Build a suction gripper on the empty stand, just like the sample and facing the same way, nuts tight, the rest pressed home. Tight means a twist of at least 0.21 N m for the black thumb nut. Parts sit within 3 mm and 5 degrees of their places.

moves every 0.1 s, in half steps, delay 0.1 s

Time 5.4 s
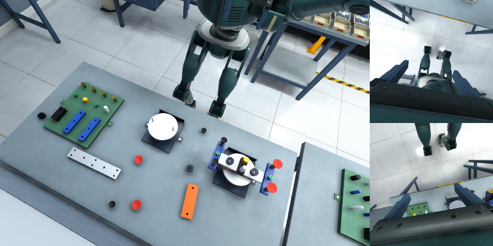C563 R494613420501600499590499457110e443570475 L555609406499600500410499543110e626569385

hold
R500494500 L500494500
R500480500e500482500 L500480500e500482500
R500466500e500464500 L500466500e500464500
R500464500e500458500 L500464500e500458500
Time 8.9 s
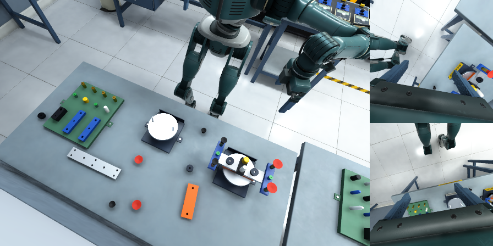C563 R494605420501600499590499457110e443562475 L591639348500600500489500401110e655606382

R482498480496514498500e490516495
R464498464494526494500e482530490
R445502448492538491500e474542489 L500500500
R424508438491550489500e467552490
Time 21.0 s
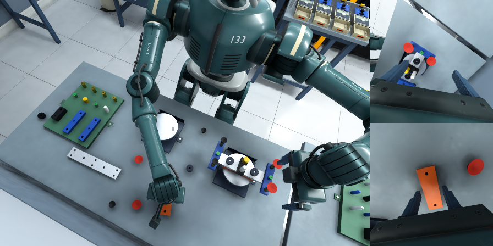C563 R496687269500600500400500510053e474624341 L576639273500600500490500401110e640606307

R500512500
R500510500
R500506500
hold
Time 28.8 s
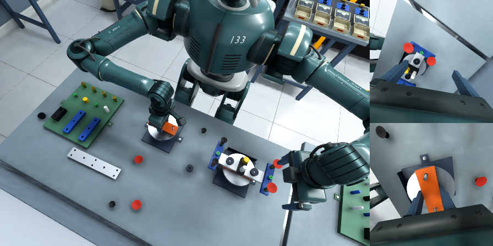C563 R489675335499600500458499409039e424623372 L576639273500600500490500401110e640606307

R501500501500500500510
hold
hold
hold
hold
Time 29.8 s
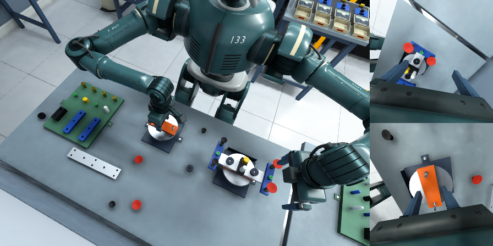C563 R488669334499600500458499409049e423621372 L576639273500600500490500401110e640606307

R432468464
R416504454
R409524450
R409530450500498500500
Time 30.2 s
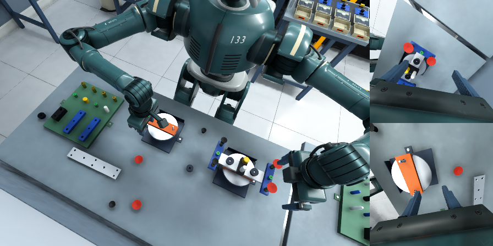C563 R472664325499600501459500409053e420616377 L576639273500600500490500401110e640606307

R408530451500498500500
R409530450
R411530451500498500500
R411530451
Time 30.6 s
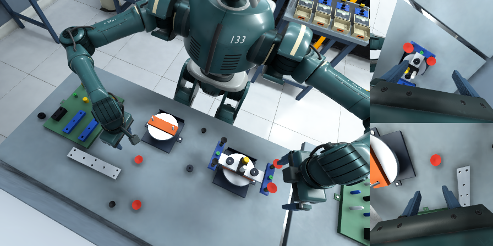C563 R450671313500600501460501408053e418619381 L576639273500600500490500401110e640606307

R409530450
R412530450
R423528455500498500500
R438528464
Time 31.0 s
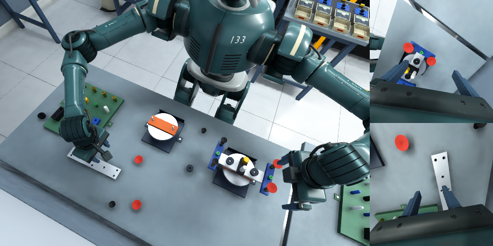C563 R432677303500600501460501408053e419620378 L576639273500600500490500401110e640606307

R462526476
R482524487
R494514494
hold
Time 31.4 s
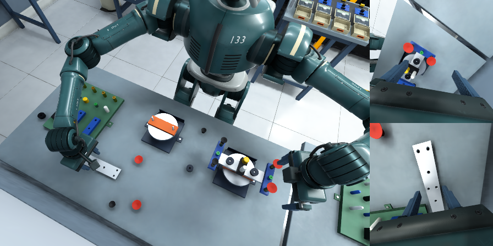C563 R425682299500600501461501408053e422622374 L576639273500600500490500401110e640606307

hold
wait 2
R500502500
R499506499499500499500
R499512499
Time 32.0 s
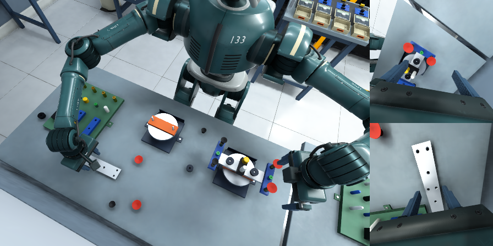C563 R425683299500600501461501408053e422622374 L576639273500600500490500401110e640606307

R499512499
R500512500
R500512500499500501500
R500512500
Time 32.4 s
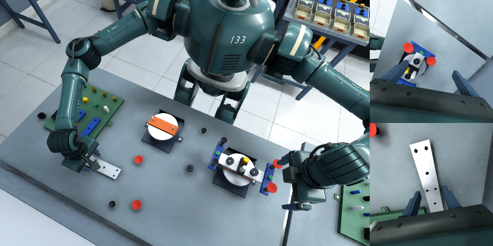C563 R425685299500600500461500408053e423623374 L576639273500600500490500401110e640606307

R497510500
R499510499
R500512500
R500512500
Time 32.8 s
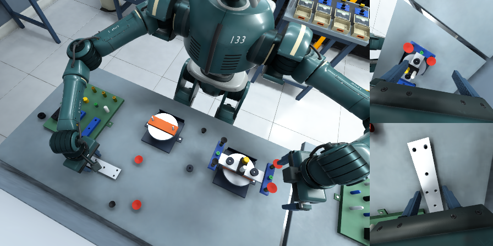C563 R424687299500600500461500408053e423624374 L576639273500600500490500401110e640606307

R500510500
R500506500
hold
hold
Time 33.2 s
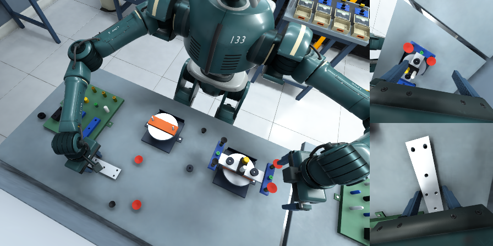C563 R424690299500600500461500408053e423625374 L576639273500600500490500401110e640606307

R500500500499500499475
hold
hold
hold
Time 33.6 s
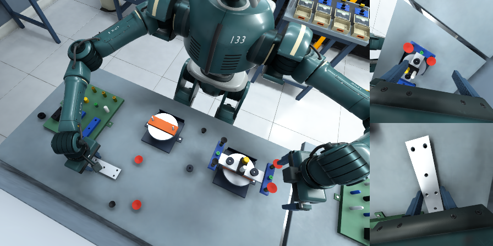C563 R424690299500600499461499408040e423625374 L576639273500600500490500401110e640606307

hold
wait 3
R500486500
R506472503
R526454514
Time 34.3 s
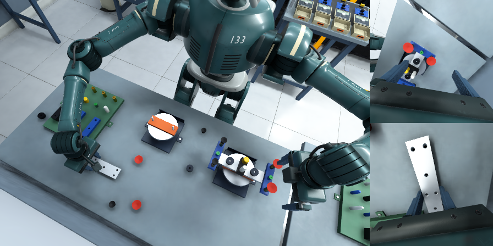C563 R425688299500600499461499408040e423625374 L576639273500600500490500401110e640606307

R550446527500502500500
R570448538
R584458546
R589464549501502501500
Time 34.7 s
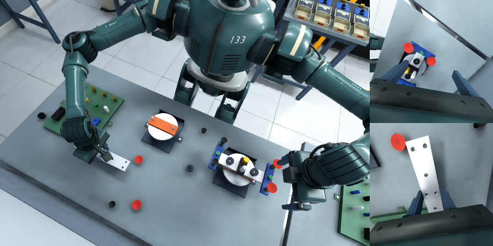C563 R437678305500600499460499408040e419621379 L576639273500600500490500401110e640606307

R589466549
R589466549
R591466550e499486499
R591466550501502499500
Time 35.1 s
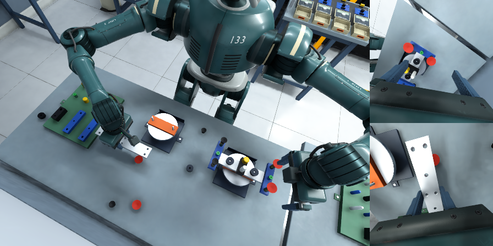C563 R456671316499600499460499409040e417619381 L576639273500600500490500401110e640606307

R591466550
R589466549
R588466547
R580472542500502500500
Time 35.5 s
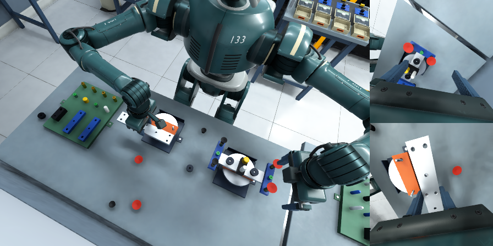C563 R476663327500600500459500409040e419617378 L576639273500600500490500401110e640606307

R567480535
R544494524
R526508514
R511514506
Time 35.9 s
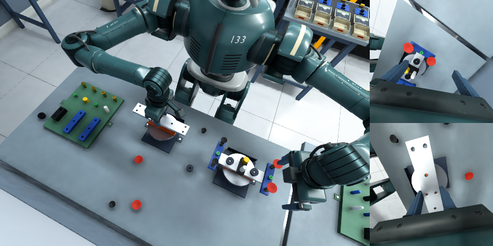C563 R488661334500600500458500409040e423616371 L576639273500600500490500401110e640606307

R504514501
R500508500
hold
hold
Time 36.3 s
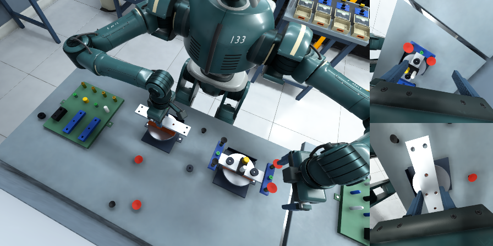C563 R489663335500600500458500409040e424618371 L576639273500600500490500401110e640606307

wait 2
R500502500
R500506500
R500510500500498497500
R500510500
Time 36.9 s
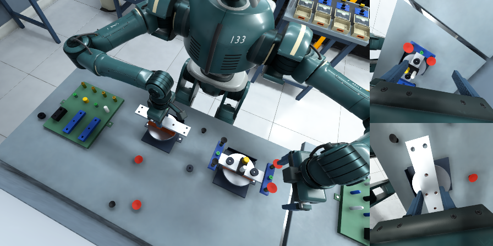C563 R489664335500600500458500409040e423618371 L576639273500600500490500401110e640606307

R500510500500500500500
R500510500
R500510500
R500510500
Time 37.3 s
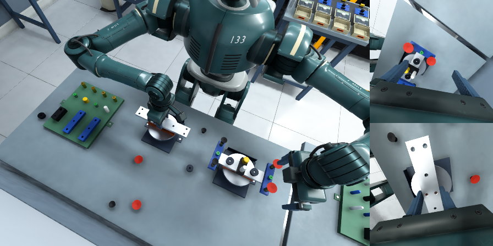C563 R489667335501600500459501409040e423620372 L576639273500600500490500401110e640606307

R500510500
R500510500
R501510501
R501510501
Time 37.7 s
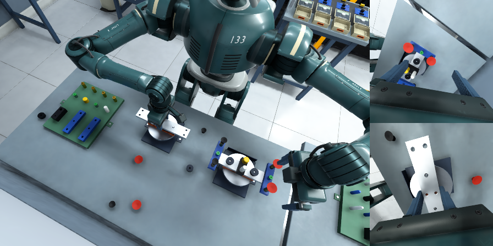C563 R489670335501600500459501409040e423621372 L576639273500600500490500401110e640606307

R500508500
R500508500
R500510500
R500512500
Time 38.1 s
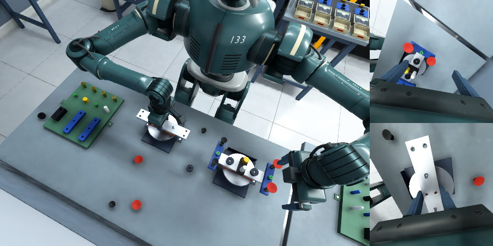C563 R489672335501600500459501409040e423622372 L576639273500600500490500401110e640606307

R500498500
hold
hold
hold
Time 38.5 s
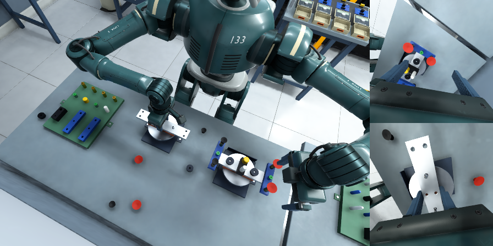C563 R489672335501600500459501409040e423622372 L576639273500600500490500401110e640606307

hold
hold
R500500500500500500510
R500500500500500500509
hold
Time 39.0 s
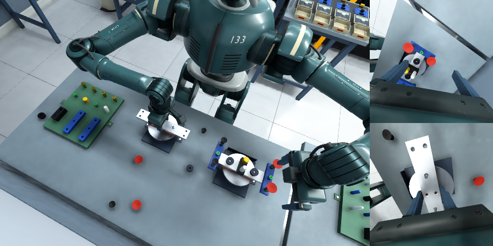C563 R489672335501600500459501409046e423622372 L576639273500600500490500401110e640606307

hold
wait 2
R500484500
R503466497
R517454477500504500500
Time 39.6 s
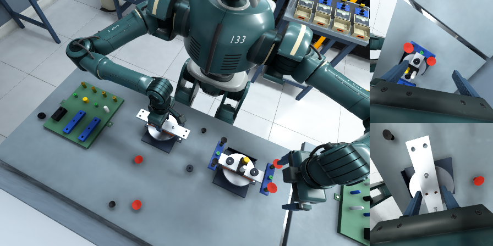C563 R489670335501600500459501409049e423622372 L576639273500600500490500401110e640606307

R531454457500508500492
R543474439500512500500
R553500426500514500500
R555514422499514501500
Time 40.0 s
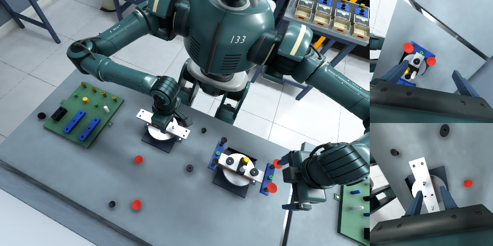C563 R495662326501600500454501411041e430618363 L576639273500600500490500401110e640606307

R556518423499514501500
R557520422499514501500
R556522423500514500500
R549536430500512500500
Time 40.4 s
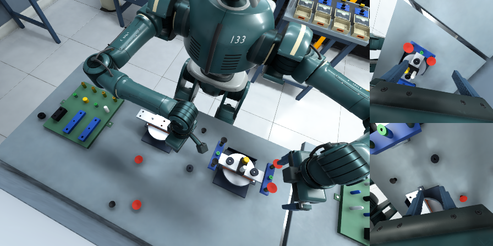C563 R508665309500600501444501417041e445618351 L576639273500600500490500401110e640606307

R542552440497512500500
R528560460497510500500
R514560480
R504548490497502500500
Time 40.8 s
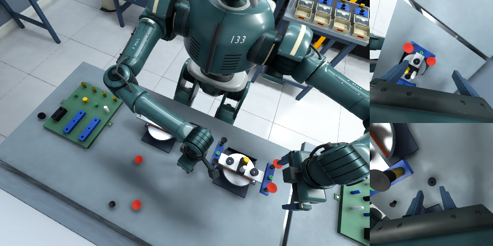C563 R517675296500600501437501422041e459622345 L576639273500600500490500401110e640606307

R500532497
R500514500
hold
R500502500
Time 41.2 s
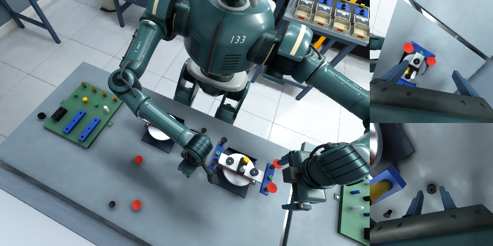C563 R517682295500600500436500423041e460625345 L576639273500600500490500401110e640606307

hold
hold
hold
R500502500
R499506501
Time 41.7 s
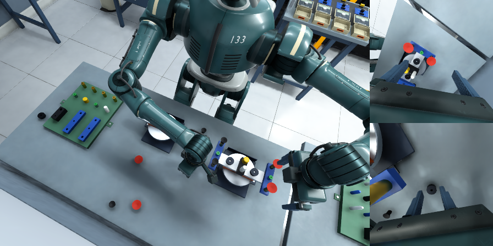C563 R517682295500600500437500423041e460625345 L576639273500600500490500401110e640606307

R499510501
R497512503
R499512501
R499510501
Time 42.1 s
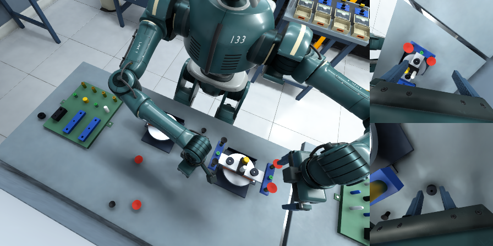C563 R517685296500600500437500423041e460626345 L576639273500600500490500401110e640606307

R499510499
R499512499500502500500
R500512500
R500512503
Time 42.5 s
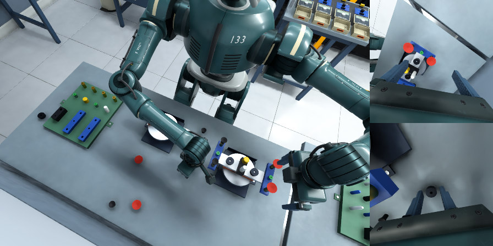C563 R517687296500600500436500423041e460627345 L576639273500600500490500401110e640606307

R499510501
R500508500
hold
hold
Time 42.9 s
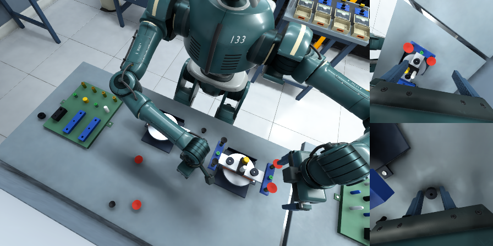C563 R517689296500600500436500423041e460628346 L576639273500600500490500401110e640606307

R500500500500500500475
hold
hold
hold
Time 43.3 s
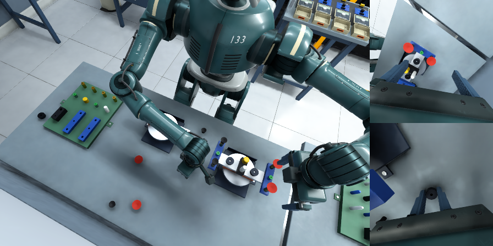C563 R517689296500600500436500423027e460629346 L576639273500600500490500401110e640606307

hold
hold
R497486500
R493472501500498500500
R470456507500494500500
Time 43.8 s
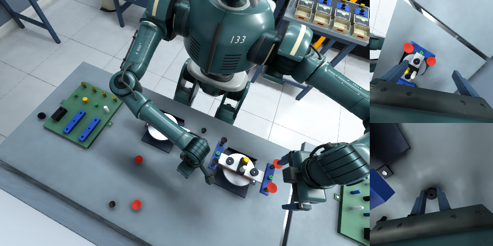C563 R516688296500600500436500423026e460628346 L576639273500600500490500401110e640606307

R446444515500492500500
R432440529501490499500
R427444543503488500500
R431448558501488501500
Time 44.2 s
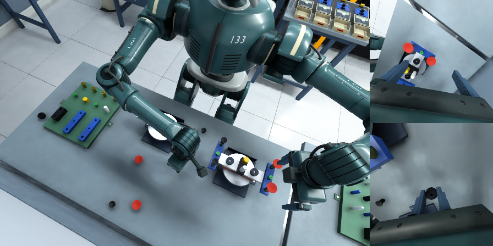C563 R506677299500600500441500420026e449622349 L576639273500600500490500401110e640606307

R438454571501490501500
R444462582501490501500
R448466587503488500500
R450468588503488500500
